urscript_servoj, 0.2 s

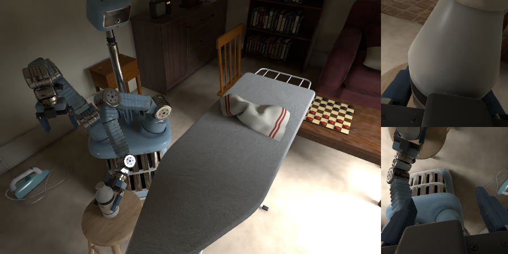R joints -22 8 1 72 -19 107 19, 425 -204 907, 0 0 -100, 0 -100 0, 94. L joints 110 -71 129 119 -8 -54 37, 575 -113 545, 80 -49 -34, -52 -85 0, 80. Torso joints 244. Camera 1224 158 1521, -74 15 -65, 20 98 0
servoj([-0.3819, 0.1482, 0.0247, 1.2607, -0.3396, 1.8596, 0.3298]) # right
rq_move(0) # right
servoj([1.9175, -1.2423, 2.2546, 2.0819, -0.1315, -0.9376, 0.6436]) # left
rq_move(38) # left
set_torso([0.244])

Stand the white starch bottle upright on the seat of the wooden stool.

servoj([-0.3816, 0.1472, 0.0246, 1.2630, -0.3391, 1.8581, 0.3299]) # right
servoj([1.9270, -1.2674, 2.2645, 2.0771, -0.1146, -0.9534, 0.6411]) # left
rq_move(65) # left
